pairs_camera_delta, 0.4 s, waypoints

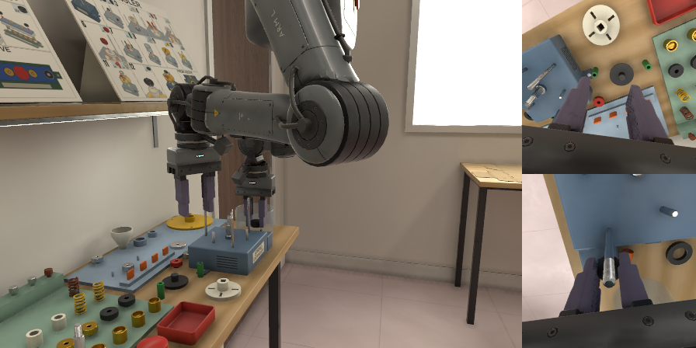R -13 123 1010, 1 98 19, -97 -4 26, 25. L -131 67 781, 1 98 19, -80 12 -59, 44. Base. Camera 383, -1 -98 -19

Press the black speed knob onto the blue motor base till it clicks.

R: position x=+13 y=+3 z=-1 rotation rx=+0.0 ry=+3.4 rz=+0.7 grip=-25 | L: position x=-1 y=+0 z=+0 rotation rx=+0.0 ry=+0.0 rz=+0.1 | base forward=+0 left=+0 turn_left=+0.0
